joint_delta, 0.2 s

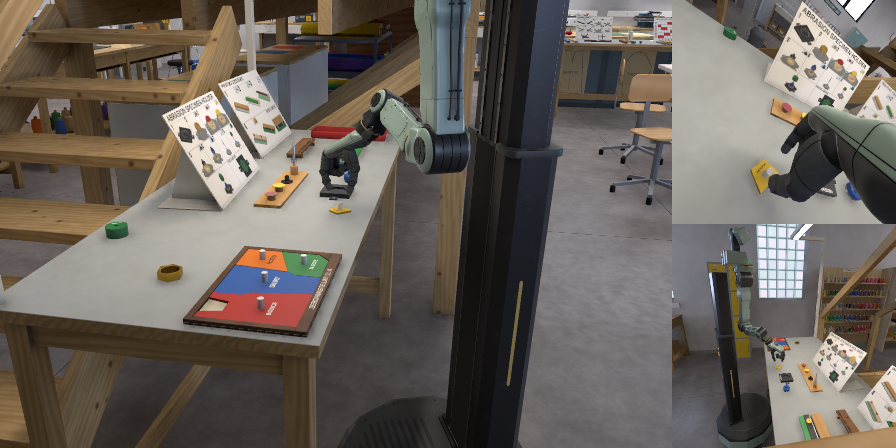R joints 84 -17 119 28 -76 -49, 224 -311 74, 1 0 -100, 82 -57 1, 24, tips 19 26 149, 20 86 150, 8 53 89, -13 48 80. Torso joints 817. Base. Camera 473 1267 585, -14 -92 -36, -99 15 0

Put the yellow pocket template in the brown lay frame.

R502500479497517488499t500500500i500500500m500500500r500500500
